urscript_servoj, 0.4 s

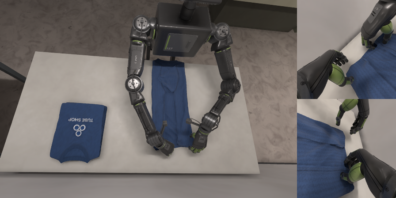R joints 75 8 -79 35 99 -55 -46, 652 -41 819, -1 -3 -100, 46 89 -3, 32, tips 15 23 125, 21 70 125, 4 70 125, -13 71 121, -28 73 109. L joints 62 25 -59 79 39 -70 36, 634 114 869, 2 0 -100, -99 17 -2, 53, tips 15 -13 124, 21 -80 125, 4 -81 125, -13 -81 122, -27 -82 109. Torso joints 384. Base. Camera 644 -238 1740, -31 9 -95, 0 100 10
servoj([1.3066, 0.1426, -1.3792, 0.6036, 1.7255, -0.9627, -0.8067]) # right
rq_move(171) # right
set_thumb([0.015, 0.023, 0.125]) # right
set_index([0.021, 0.070, 0.125]) # right
set_middle([0.004, 0.070, 0.125]) # right
set_ring([-0.013, 0.071, 0.121]) # right
set_little([-0.028, 0.073, 0.109]) # right
servoj([1.0892, 0.4284, -1.0332, 1.3750, 0.6789, -1.2213, 0.6334]) # left
rq_move(115) # left
set_thumb([0.015, -0.013, 0.124]) # left
set_index([0.021, -0.080, 0.125]) # left
set_middle([0.004, -0.081, 0.125]) # left
set_ring([-0.013, -0.081, 0.122]) # left
set_little([-0.027, -0.082, 0.109]) # left
set_torso([0.384])
set_base([0.000, 0.000, 0.0000])

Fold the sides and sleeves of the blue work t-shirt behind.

servoj([1.3098, 0.1473, -1.3786, 0.6132, 1.7236, -0.9659, -0.7999]) # right
rq_move(201) # right
set_thumb([0.015, 0.029, 0.124]) # right
set_index([0.021, 0.064, 0.125]) # right
set_middle([0.004, 0.064, 0.125]) # right
set_ring([-0.013, 0.064, 0.121]) # right
set_little([-0.028, 0.065, 0.109]) # right
set_thumb([0.015, -0.012, 0.124]) # left
